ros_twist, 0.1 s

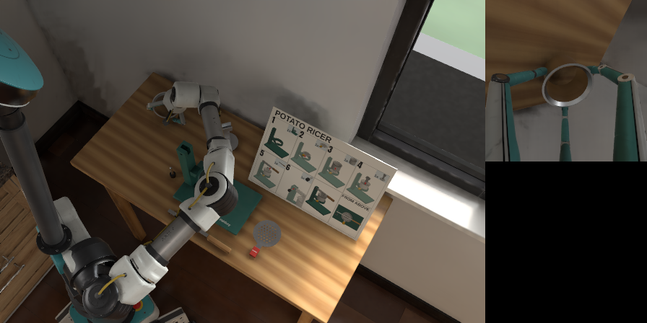R 561 342 71, -3 55 -83, -4 83 55, 88, tips 0 -50 198, 45 23 199, -45 23 199. Base. Camera 204 -647 1500, 28 40 -88, 81 -59 -1

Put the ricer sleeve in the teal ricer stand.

twist: {linear: {x: 0.128, y: -0.133, z: 0.158}, angular: {x: -0.08, y: -0.02, z: -0.09}}
gripper: {position: 0.073}
thumb: {thumb_x: 0.000, thumb_y: 0.000, thumb_z: 0.000}
index: {index_x: 0.000, index_y: 0.000, index_z: 0.000}
middle: {middle_x: 0.000, middle_y: 0.000, middle_z: 0.000}
cmd_vel: {linear: {x: 0.000, y: 0.000}, angular: {z: 0.00}}
